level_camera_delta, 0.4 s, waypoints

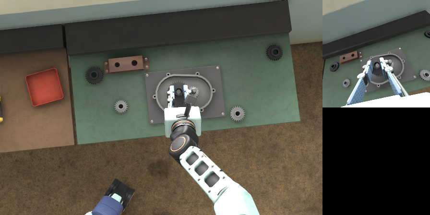R 43 1291 151, -3 78 62, 100 0 5, 27. Camera 1427, -1 100 8, 100 1 0

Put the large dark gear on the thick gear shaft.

R500548499500500500473
